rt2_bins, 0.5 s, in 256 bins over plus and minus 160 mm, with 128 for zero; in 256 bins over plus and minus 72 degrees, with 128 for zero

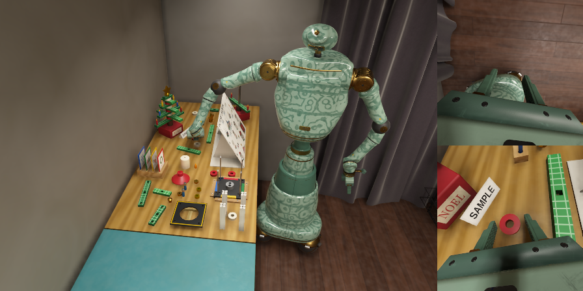R 55 -694 798, -64 -30 -71, -42 91 0, 59. L 26 338 580, -4 19 -98, 100 2 -4, 54. Base. Camera 1727 -23 1954, -79 -24 -56, -29 96 0

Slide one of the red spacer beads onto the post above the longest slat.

0 128 128 131 128 128 128 182 128 128 128 128 128 128 130 128 128 128
